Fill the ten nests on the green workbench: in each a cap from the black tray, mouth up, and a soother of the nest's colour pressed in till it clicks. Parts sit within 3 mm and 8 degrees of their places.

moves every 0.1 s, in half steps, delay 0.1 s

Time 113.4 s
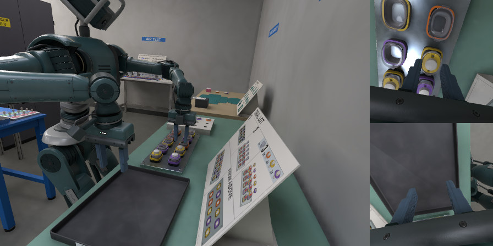C518 R462573371503599513403500525051e390518338 L508583452500600500597500476032e486517521

L510488617500492500500
L511496627501492501500
L511500627501492501500
L511502627500492500500
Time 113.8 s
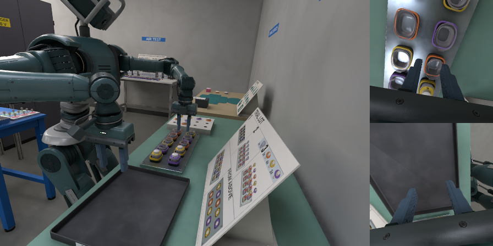C518 R462573371503599513403500525051e390518338 L509581477500600500598500482032e485514544

L511500627500492500500
L511500627501490501500
L511500627501490501500e451492589
L510500629501492501500e443490582
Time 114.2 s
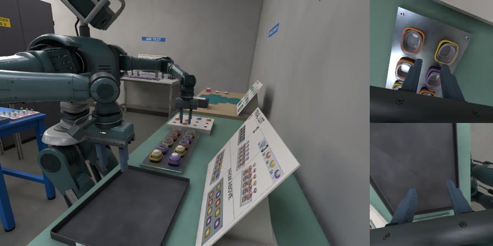C518 R462573371503599513403500525051e390518338 L512581504500600500599500489032e477513566

L510500629503492500500e441496576
L511502627503492500500e441500568
L511502624501492501500e442500558
L510504623501492501500e446500551
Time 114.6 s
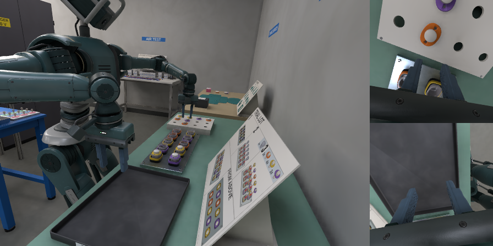C518 R462573371503599513403500525051e390518338 L514581532500600500600500494032e464512583

L509508616500492500500e452502542
L507512589501494499500e465502527
L506516559
L504512530
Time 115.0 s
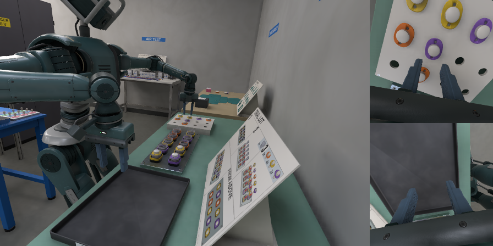C518 R462573371503599513403500525051e390518338 L515583553500600500600500499032e454512592

hold
hold
hold
L499518499500498500500
L499534499
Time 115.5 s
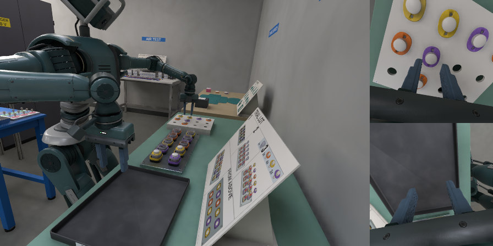C518 R462573371503599513403500525051e390518338 L515584556500600500600500499032e452513592

L500538500
L500530500
L500520500
L500510500500498500480
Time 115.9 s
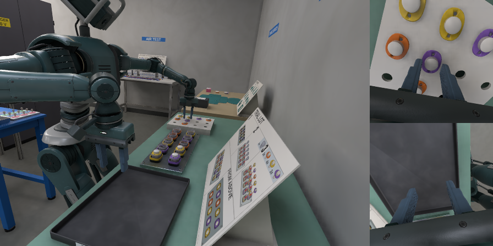C518 R462573371503599513403500525051e390518338 L516590556500600500600500500032e453515592

L500504500
hold
hold
hold
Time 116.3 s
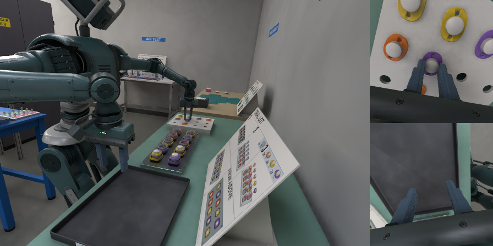C518 R462573371503599513403500525051e390518338 L515592556500600500600500501022e454516592

hold
L500496500
L500486500
L500472500
L500454500
L500440494
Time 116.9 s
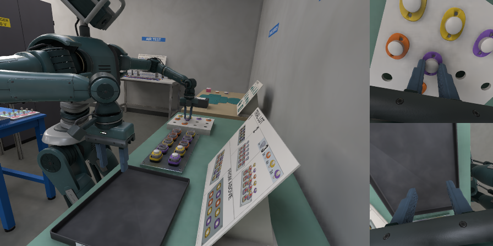C518 R462573371503599513403500525051e390518338 L515590556500600500600500501022e453515592

L491444466500502500500
L483458432500504500500
L476476402500508500500e533486476
L470488385499508501500e542486466
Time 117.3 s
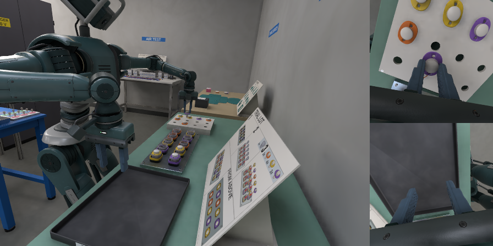C518 R462573371503599513403500525051e390518338 L514578549501600500600499500022e453512592

Re500502500 L466496378499508501500
L467498377499508501500
L467498377499508501500
L465502377499508501500
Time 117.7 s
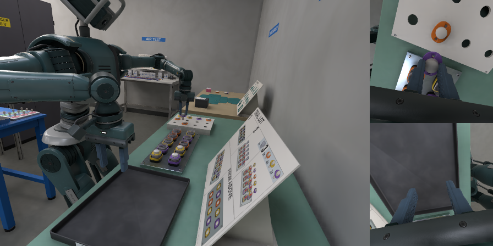C518 R462573371504599512403500525051e391518338 L507576523500600500600500494022e464509583

L466500376499508499500
L467500377499508499500
L467500377497508500500
L467500377499508501500
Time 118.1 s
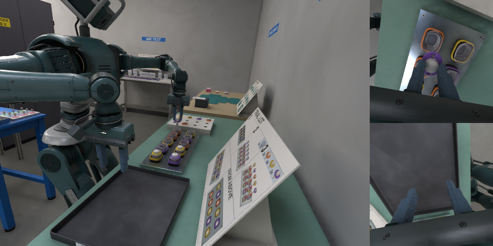C518 R462573371503599512403500525051e391518338 L500577497500600501599500488022e476510567

L466500378500508500500
L467502380500508500500
L467506383497508500500
L470510391497508500500
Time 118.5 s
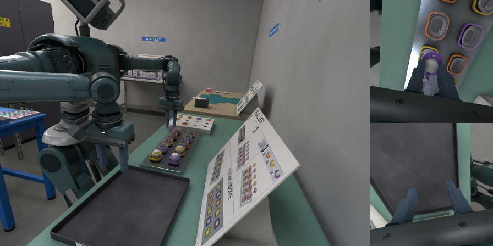C518 R462573371503599512403500525051e391518338 L494577474500600501598500483022e485511544

L479518417
L484522445
L493516473
hold
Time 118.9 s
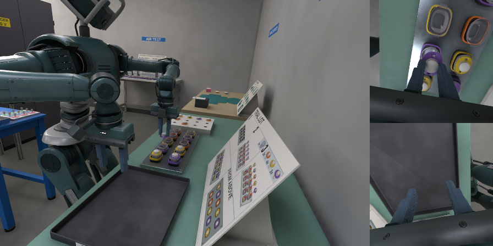C518 R462573371503599512403500525051e391518338 L489580453500600500598500478022e487515526

L501502501500502500500
L500500503
L499500501500500500500
L500500500
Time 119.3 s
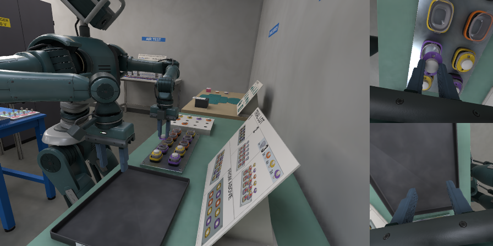C518 R462573371503599513403500525051e391518338 L488581452500600500597500477022e487515525

L500504500
L500520500500502500500
L499536501500504500500
L500538500
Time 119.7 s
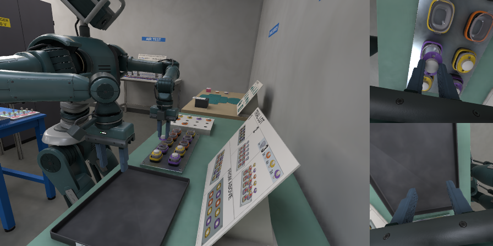C518 R462573371503599513403500525051e390518338 L488583452500600500597500477022e487516525

L499532499
L499524499
L500516500
L500514500
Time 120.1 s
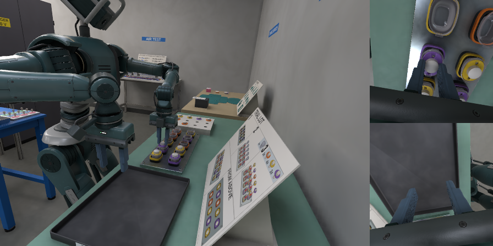C518 R462573371503599513403500525051e390518338 L488590452500600500597500476022e486520525

L500516500
L499520501
L499524501
hold
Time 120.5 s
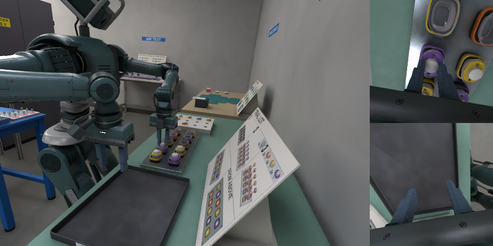C518 R461573371504599512403500525051e390518338 L488591452500600500597500476022e486520524

L499520501
L499504501
L500488503
L500486500
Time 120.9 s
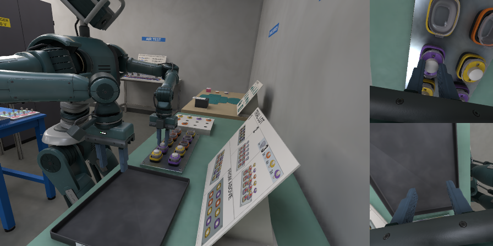C518 R462574371503599513403500525051e390518338 L488591452500600500597500476022e486520524

L500488500
hold
hold
L500508500
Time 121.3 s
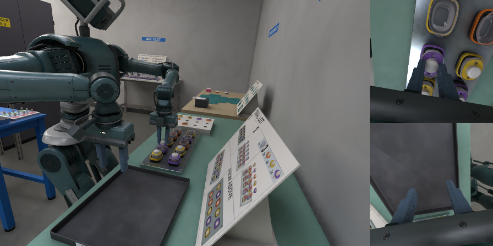C518 R462573371503599513403500525051e390518338 L488589452500600500597500476022e486519525

L500514500500502500510
L500512500
L500504500500500500500
L500502500
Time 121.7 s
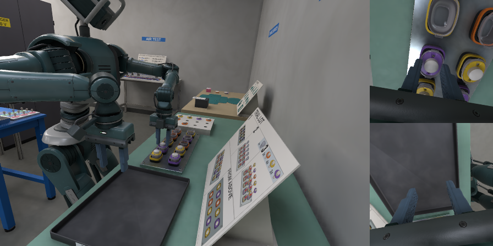C518 R462573371503599513403500525051e390518338 L488591452500600500597500475032e486520525

L500500500
L500498500
L500492500
L500478500
L501464507
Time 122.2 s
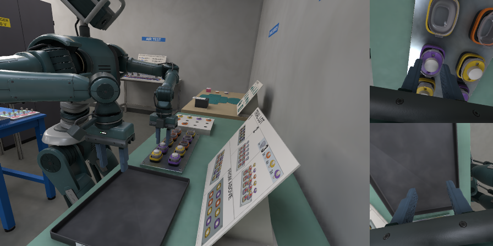C518 R462573371503599513403500525051e390518338 L488590452500600500597500476032e486520525

L513460538500502500500
L523464576500506500500
L531476607500508500500e493472603
L535488626500510500500
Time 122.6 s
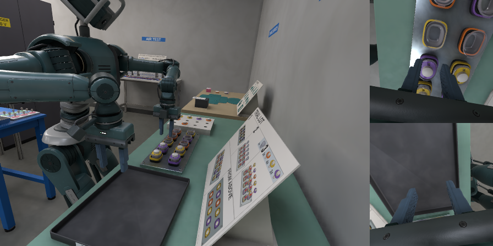C518 R462573371503599513403500525051e390518338 L491582463500600500596500473032e486515533

L537498633500512500500
L538500634501512501500
L538500634503510500500
L538500634503510500500
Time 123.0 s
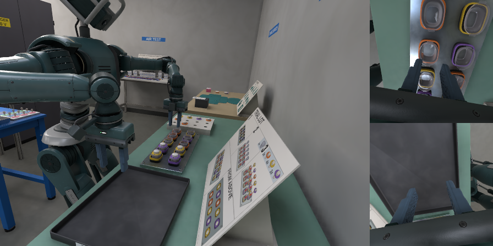C518 R462573371504599513403500525051e390518338 L499581491500600500594500465032e480512559

L537502633501510499500
L537502633500510500500e438496582
L535504631501512501500e439496569
L534508624503510500500e448498552
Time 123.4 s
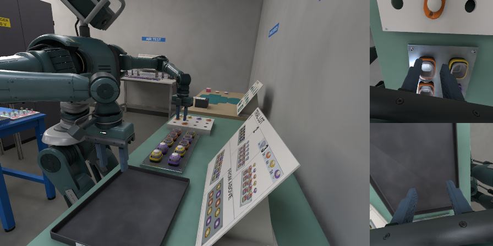C518 R462573371503599513403500525051e390518338 L506581520500600499591500458032e468512579

L527514598503508500500e462500535
L518516566e477506523
L510512533e489506508
L504506510
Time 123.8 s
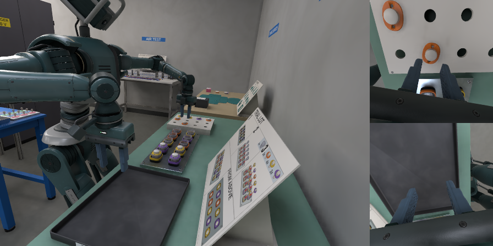C518 R462573371504599513403500525051e390518338 L511584538500600500589500454032e459512588

hold
hold
L500516500500502500500
L499532501
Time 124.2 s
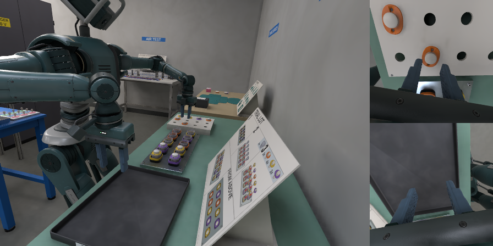C518 R462573371503599513403500525051e390518338 L512584538500600500589500454032e458512588

L499538501
L499530499
L499518499
L499510501500500500480
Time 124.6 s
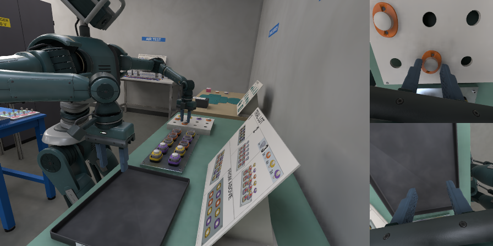C518 R462573371503599513403500525051e391518338 L512591539500600500588500453032e459515587

L501504501
hold
hold
hold
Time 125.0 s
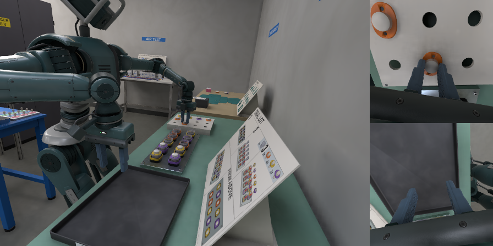C518 R462573371503599513403500525051e391518338 L512592539500600500588500453022e459516587

hold
L500496500
L500486500
L500472500
L500454500
L500440494
